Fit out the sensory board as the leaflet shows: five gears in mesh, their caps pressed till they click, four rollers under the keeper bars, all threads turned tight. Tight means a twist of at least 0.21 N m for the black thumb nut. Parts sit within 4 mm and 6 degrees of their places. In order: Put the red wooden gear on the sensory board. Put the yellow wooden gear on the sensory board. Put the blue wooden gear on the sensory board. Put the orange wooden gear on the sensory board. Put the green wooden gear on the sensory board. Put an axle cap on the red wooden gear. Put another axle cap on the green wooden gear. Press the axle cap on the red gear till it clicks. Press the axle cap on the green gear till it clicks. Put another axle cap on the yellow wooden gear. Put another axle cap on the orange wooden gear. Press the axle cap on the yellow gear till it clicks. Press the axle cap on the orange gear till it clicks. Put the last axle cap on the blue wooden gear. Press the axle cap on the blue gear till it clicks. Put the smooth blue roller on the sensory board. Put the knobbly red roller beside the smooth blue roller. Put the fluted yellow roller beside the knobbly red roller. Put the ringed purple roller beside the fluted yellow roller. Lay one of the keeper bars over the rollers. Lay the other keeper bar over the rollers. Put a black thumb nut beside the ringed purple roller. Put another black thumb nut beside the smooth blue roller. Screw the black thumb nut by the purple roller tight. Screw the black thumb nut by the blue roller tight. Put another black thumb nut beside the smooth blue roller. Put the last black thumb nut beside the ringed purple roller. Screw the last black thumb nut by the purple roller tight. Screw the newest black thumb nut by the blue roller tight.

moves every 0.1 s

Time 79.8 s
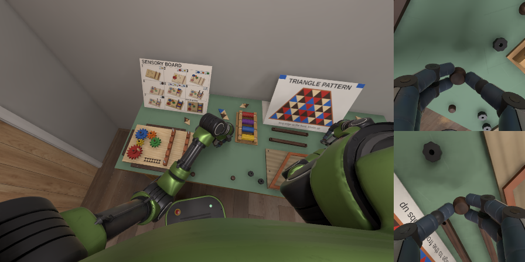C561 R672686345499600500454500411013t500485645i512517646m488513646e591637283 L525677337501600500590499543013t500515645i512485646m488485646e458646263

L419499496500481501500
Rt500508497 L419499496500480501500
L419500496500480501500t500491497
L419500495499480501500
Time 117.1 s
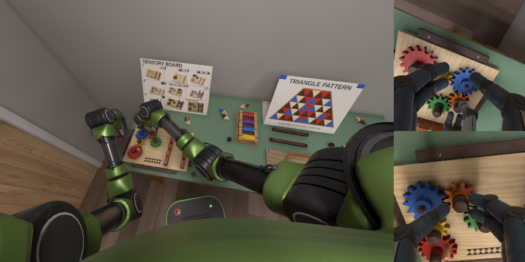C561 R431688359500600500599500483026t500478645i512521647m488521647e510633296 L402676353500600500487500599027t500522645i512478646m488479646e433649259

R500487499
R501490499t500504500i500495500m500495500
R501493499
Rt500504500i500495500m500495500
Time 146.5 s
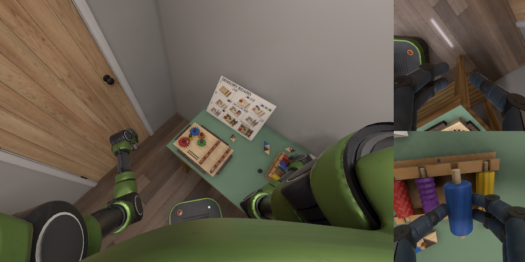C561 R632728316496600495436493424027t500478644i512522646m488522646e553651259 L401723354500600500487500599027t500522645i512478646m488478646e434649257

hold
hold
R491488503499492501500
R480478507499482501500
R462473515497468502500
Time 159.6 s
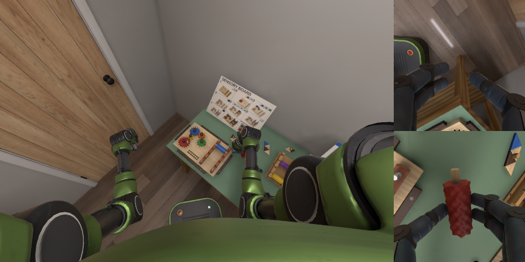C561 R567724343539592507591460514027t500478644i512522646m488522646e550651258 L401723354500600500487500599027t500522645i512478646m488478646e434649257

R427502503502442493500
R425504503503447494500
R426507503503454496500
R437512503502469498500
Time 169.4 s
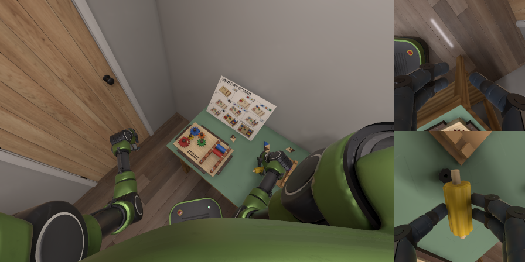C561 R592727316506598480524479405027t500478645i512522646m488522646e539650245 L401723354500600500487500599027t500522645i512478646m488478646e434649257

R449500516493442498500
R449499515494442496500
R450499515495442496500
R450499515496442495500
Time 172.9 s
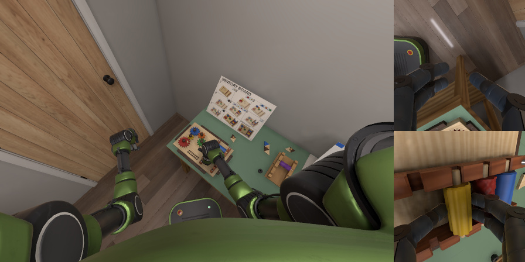C561 R525740338535588533556452567027t500478645i512522646m488522646e549651258 L401723354500600500487500599027t500522645i512478646m488478646e434649257

Rt500503499i500497499m500497499
Rt500499500i500501500m500501500
Rt500498500i500502500m500502500
Ri500502500m500502500
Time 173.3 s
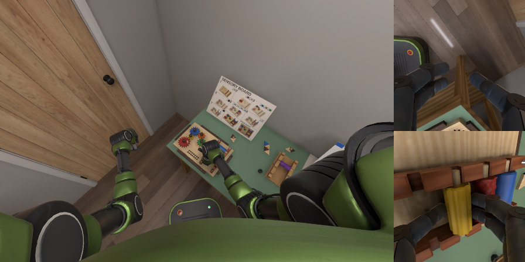C561 R525740338535588533556452567031t500475645i512523646m488523646e549651258 L401723354500600500487500599027t500522645i512478646m488478646e434649257

hold
R500497499
R497486496
R497473492500502500500
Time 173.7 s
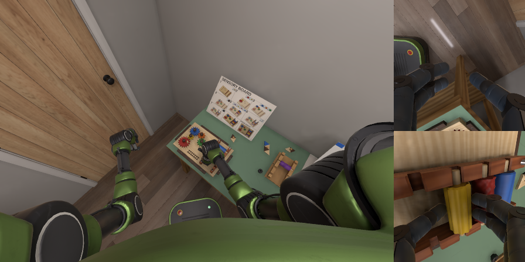C561 R524739338535588533556452567033t500475645i512524646m488524646e549651258 L401723354500600500487500599027t500522645i512478646m488478646e434649257

R512463491499511501500
R533461491499523502500
R556470493499537503500t500503500i500498500m500497500
R569481494499547505500t500499500i500501500m500500501
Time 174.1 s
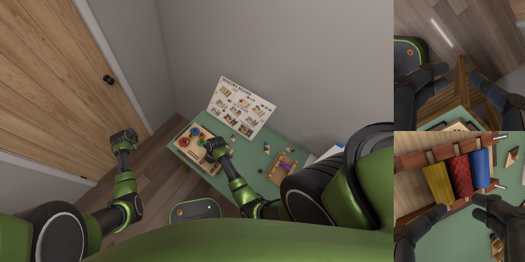C561 R533727335539589524570454554032t500475645i512524646m488524646e552651252 L401723354500600500487500599027t500522645i512478646m488478646e434649257

R574491495499554506500t500503500i500498500m500497500
R572495496500557506500t500499500i500500501m500501500
R569497496501558506500
R566498495503558506500m500501500
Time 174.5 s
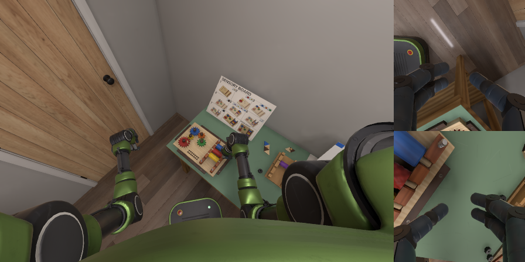C561 R557724333539592497592461501031t500476645i512524647m488523647e549651250 L401723354500600500487500599027t500522645i512478646m488478646e434649257

R565499495504558506500
R563499495505558506500
R563499495506558505500
R563499495507558504500
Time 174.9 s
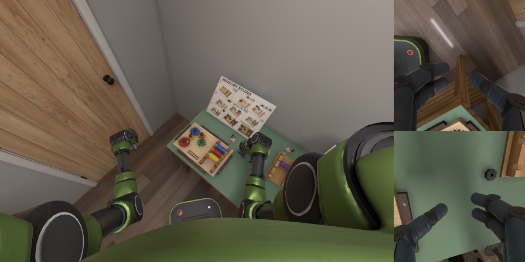C561 R578724331523595480574470440031t500475645i512524647m488524647e548651252 L401723354500600500487500599027t500522645i512478646m488478646e434649257

R563500494508558503500
R564500494509558502500
R566501493509558501500
R569501493509558500500
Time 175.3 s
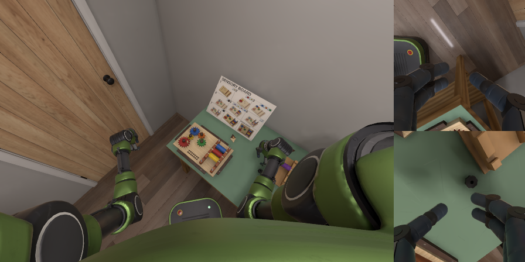C561 R598724330504598480521480404031t500475645i512524647m488524647e548651256 L401723354500600500487500599027t500522645i512478646m488478646e434649257

R573502492509557499500
R576503492509556498500
R577505491507551497500
R575507492506544497500
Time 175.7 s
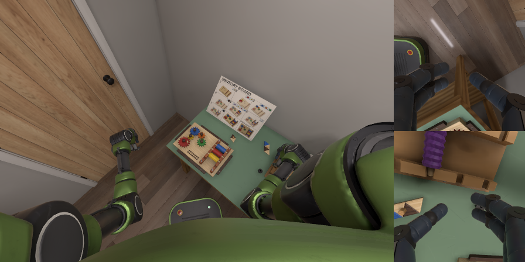C561 R623725327494599490458489410031t500475645i512524647m488524647e554651261 L401723354500600500487500599027t500522645i512478646m488478646e434649257

R563512494503530497500
R548516495502516497500
R529513497
R514507498
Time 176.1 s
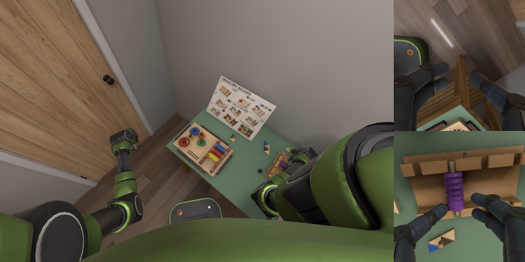C561 R640730326494600495435492424031t500475645i512524647m488524647e564650267 L401723354500600500487500599027t500522645i512478646m488478646e433649257

R504501499500501499500
hold
R499499499
hold
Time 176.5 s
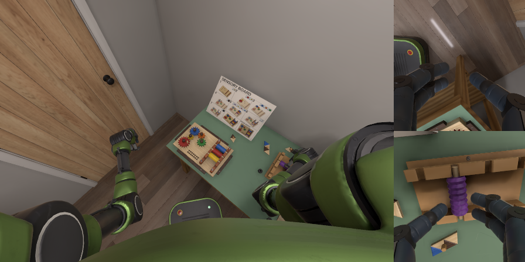C561 R642731326495600495435493425031t500475645i512524647m488524647e565649268 L401723354500600500487500599027t500522645i512478646m488478646e434649257

hold
R499511499
R498521499
R498527499
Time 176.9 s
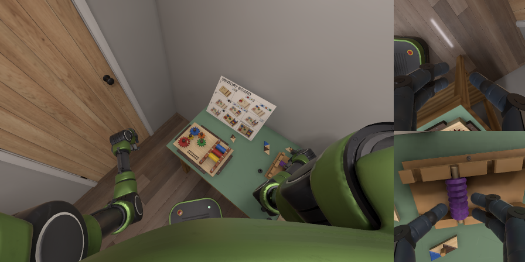C561 R641735326495600495435493425031t500475645i512524647m488524647e566649268 L401723354500600500487500599027t500522645i512478646m488478646e434649257

R499524499
R500519499
R500514499
R500508499500500499500
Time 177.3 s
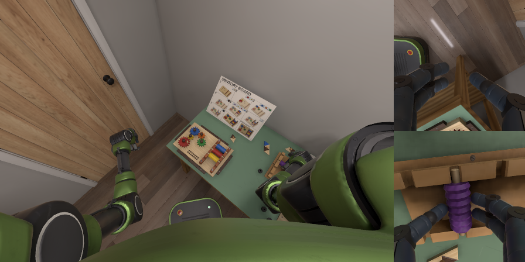C561 R641742326495600495435493425032t500475645i512524647m488524647e568648270 L401723354500600500487500599027t500522645i512478646m488478646e433649257

hold
hold
Rt500499501i500497500m500497500
Rt500507498i500493498m500494498
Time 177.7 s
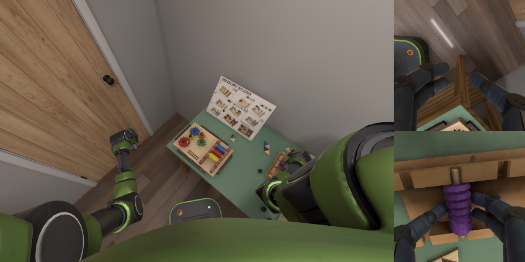C561 R641742326496600495435493425032t500474646i512523647m488523647e568648270 L401723354500600500487500599027t500522645i512478646m488478646e434649257

Rt500515495i500487496m500488496
Rt500520492i500484494m500485495
R500498499t500517494i500486495m500487496
R499494499m500486496
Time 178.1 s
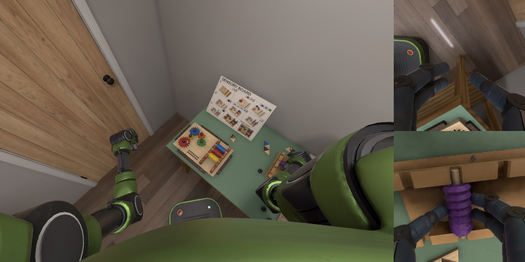C561 R641742326496600495435493425027t500477644i512521646m488522646e568648270 L401723354500600500487500599027t500522645i512478646m488478646e433649257

R499488499
R499478499t500515495
R500469499
R500464499
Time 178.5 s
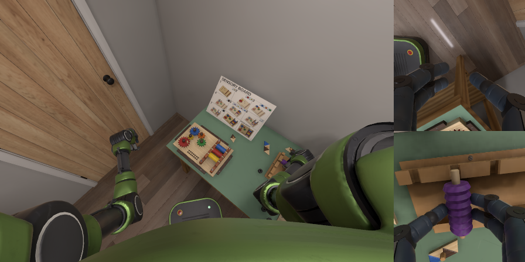C561 R641735326496600495435493425027t500477644i512521646m488522646e566649269 L401723354500600500487500599027t500522645i512478646m488478646e433649257

R499465498m500487496
R499475499t500514496
hold
Ri500487496
